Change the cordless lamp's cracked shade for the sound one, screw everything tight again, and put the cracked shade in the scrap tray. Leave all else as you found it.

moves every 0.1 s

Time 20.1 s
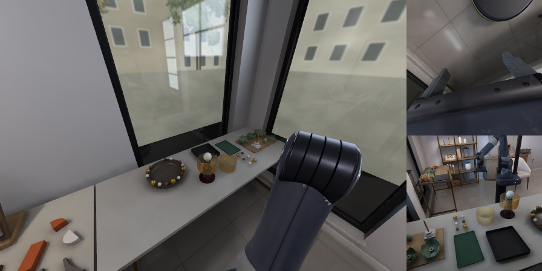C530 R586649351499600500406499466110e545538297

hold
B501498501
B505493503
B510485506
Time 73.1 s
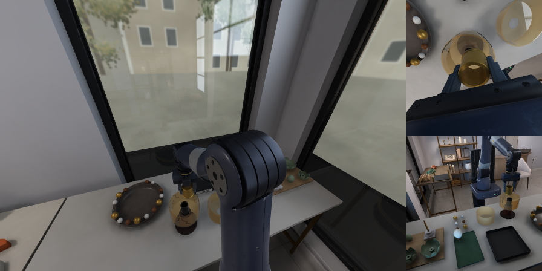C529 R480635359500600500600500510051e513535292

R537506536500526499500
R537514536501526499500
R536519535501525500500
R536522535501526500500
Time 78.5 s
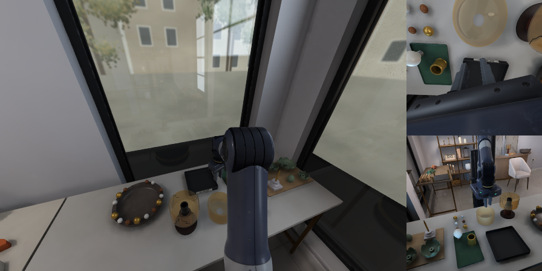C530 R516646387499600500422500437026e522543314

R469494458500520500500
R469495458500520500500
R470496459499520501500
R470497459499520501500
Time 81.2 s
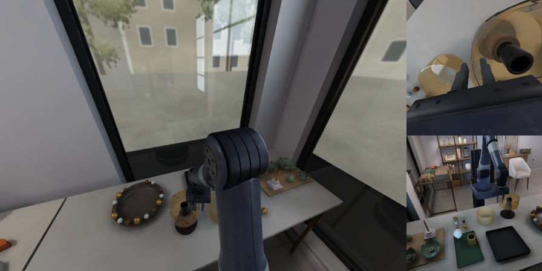C530 R491663352500600500400500500026e512538301

R501499500500500500474
hold
hold
hold
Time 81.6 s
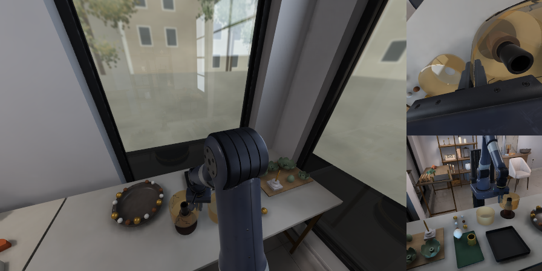C530 R491663352500600500400500500006e512538301

hold
hold
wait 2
R500488499
R500476499
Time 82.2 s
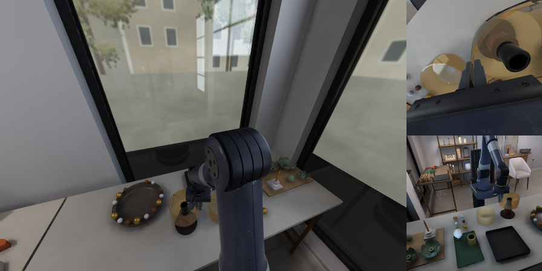C530 R491659352500600500400500500005e512538300

R500468500
R501464500
R501462500
R501463502
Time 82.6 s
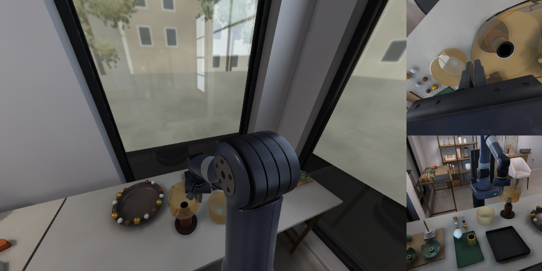C530 R491644352500600500400500499005e516534290

R504464514500501501500
R507468529501502501500
R510486541500503501500
R512505547500503501500
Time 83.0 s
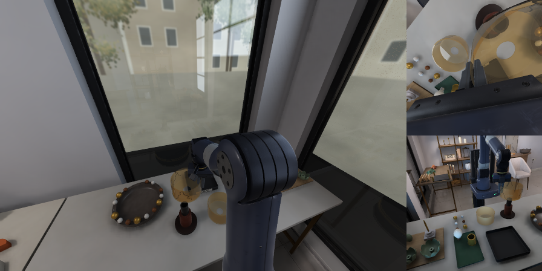C530 R494635366500600500400500503005e517535292

R512518548
R512523547501502501500
R511526546
R511527545501502501500
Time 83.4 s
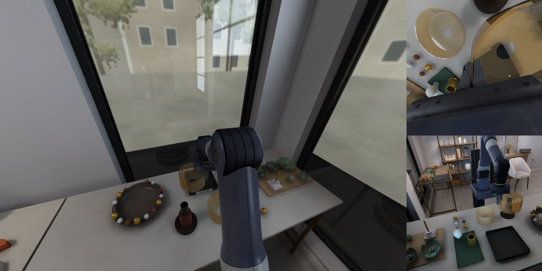C530 R499646386500600500400500505005e515543312

R511528543
R511529543501502501500
R510529543501502501500
R510529542501502501500
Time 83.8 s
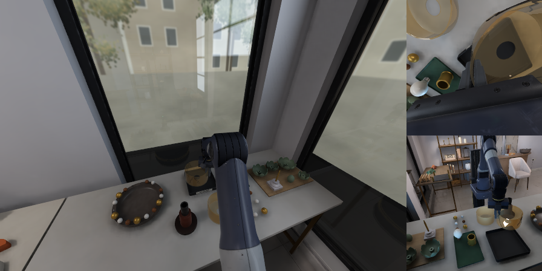C530 R503660405500600500400500509005e515556330

R510531540501502501500
R509531538501502501500
R507526528501502501500
R504520517
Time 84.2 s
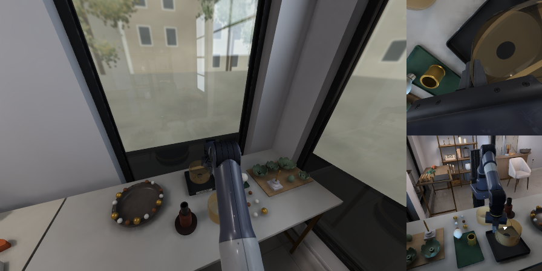C530 R506672419500600500401500512005e516572344

R501510508501501501500
hold
hold
R500498499
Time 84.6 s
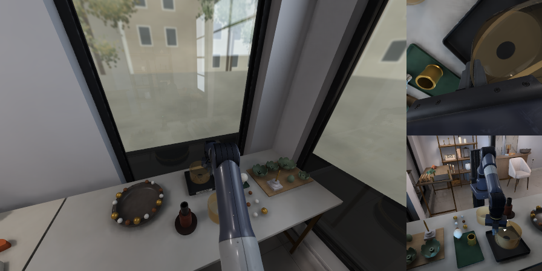C530 R507675421500600500401500513005e516575346

R500500499
R501507496
R501516493
R501520494
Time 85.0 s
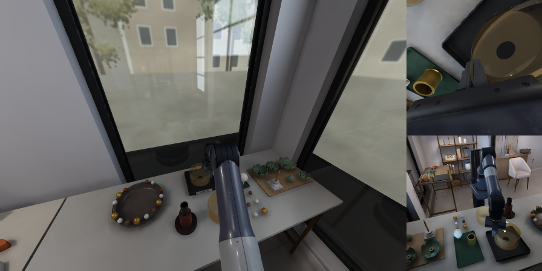C530 R507680419500600500401500513005e516576347

R500519498500499502500
R500515499
R500509499
R500504499
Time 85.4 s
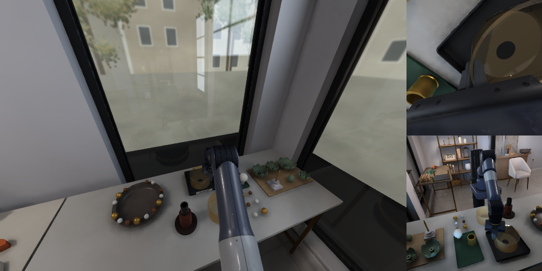C530 R507686419499600500401499512005e516579349

hold
hold
R500498499
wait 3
R500499499500500500515
hold
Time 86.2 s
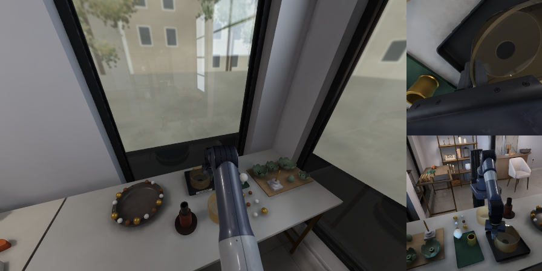C530 R507686419500600500401500512009e516579349

hold
R501500500
R501496500
R500485499
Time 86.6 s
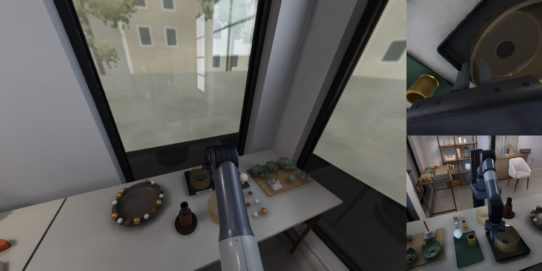C530 R507685419499600500401499512020e516579349

R500471498500500500508
R501459497500497500500
R505455492500493500500
R513461479500487500500
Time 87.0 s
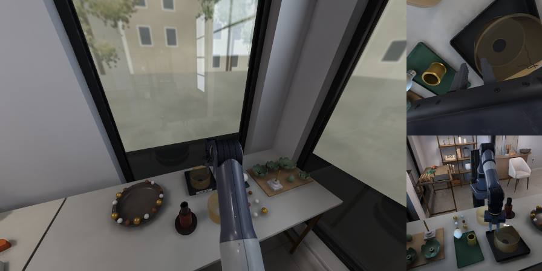C530 R508670418499600500400499507028e517570343

R521475467500482500500
R526488459500480500500
R527500457499481500500
R528506456499481500500
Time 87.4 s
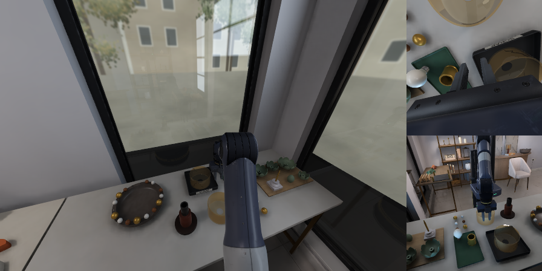C530 R519663402499600500402499478028e522556332

R527509457500480500500
R526510457500480499500
R524509461499481499500
R520507469499481500500
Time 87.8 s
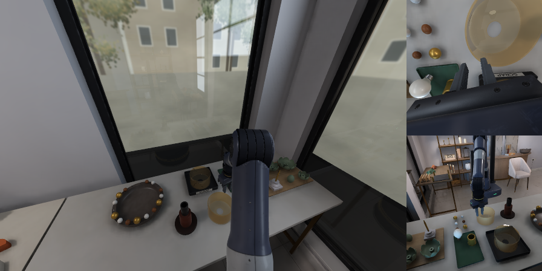C530 R530668384499600500413499450028e528549323

R513504480500483500500
R505502491
hold
hold
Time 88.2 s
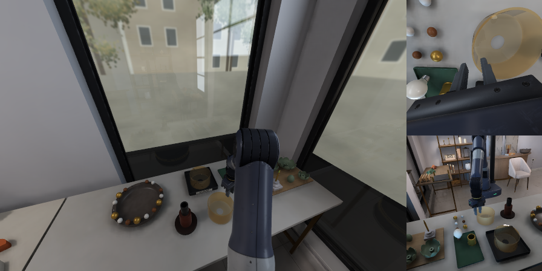C530 R534669379499600500422499438028e529548321

R500499500
hold
R500500499
R500508499
R500519499500499500500
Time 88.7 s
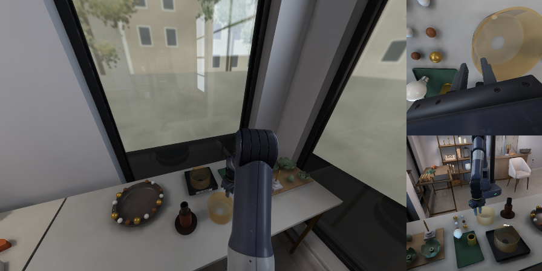C530 R534672379499600500422499438028e529548322

R500528499
R500532499500500500500
R500528499
R500521500
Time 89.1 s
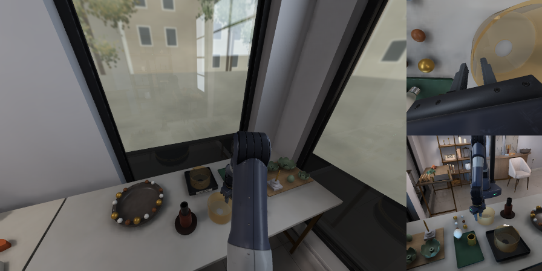C530 R534684379499600499422499438028e530555330

R500512499
hold
hold
R501499500500500500472
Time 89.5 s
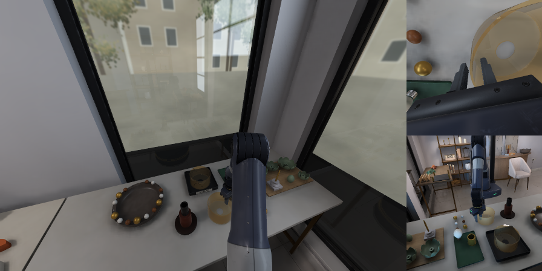C530 R534686379499600500422499438028e530556332

hold
hold
hold
hold
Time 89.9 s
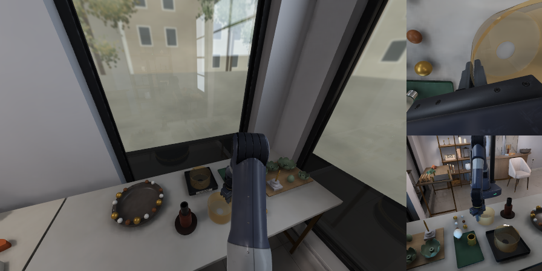C530 R534686379500600500422499438005e530557332

hold
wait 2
R500487499500498500500
R499472499500496500500
R498458498500494501500
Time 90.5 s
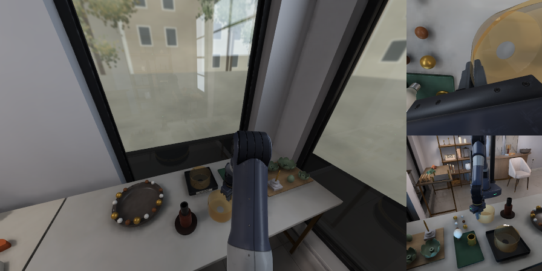C530 R533679379500600500425500434005e530553328

R497449498500492501500
R494446498499490501500
R491446498499490500500
R486448497500490500500
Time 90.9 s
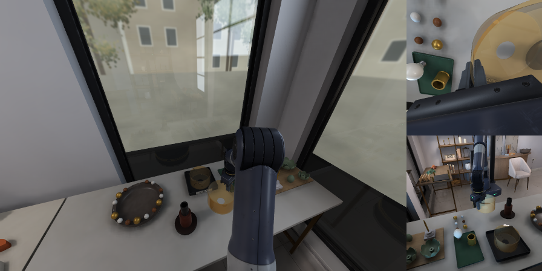C530 R530655378500600500436500424005e527543314

R479451495500490501500
R470459494499491501500
R461467494499490500500
R454481493500490500500
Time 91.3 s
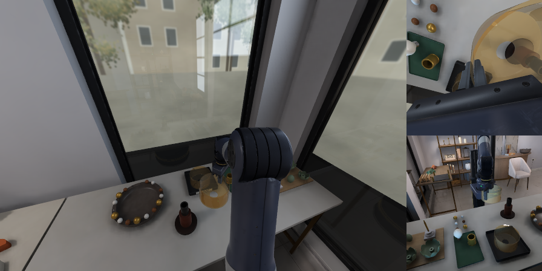C530 R516639376500600500448500415005e523538303

R450493492500490501500
R449501491499490501500
R449504492499490501500
R449505492499490501500
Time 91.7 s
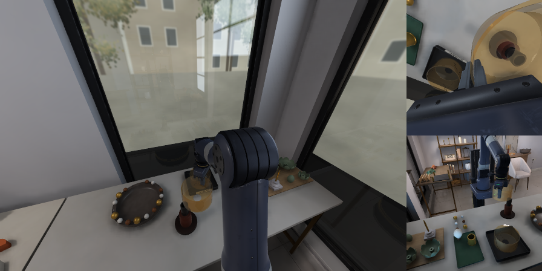C530 R493640372500600500462500408005e516538301

R451504492499490501500
R461503493499489501500
R473502495499490501500
R486500497499494501500
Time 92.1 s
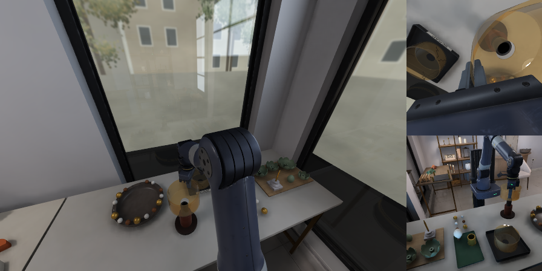C530 R477642369500600500476500403005e509539302

hold
hold
hold
R501499499
R501501499
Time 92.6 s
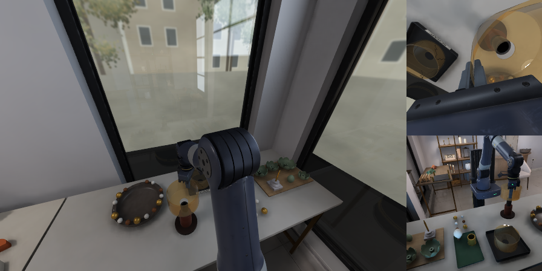C530 R477642369500600500476500403005e509539302

R501502499
R501503499498500501500
R501503499
R501503500499500500500
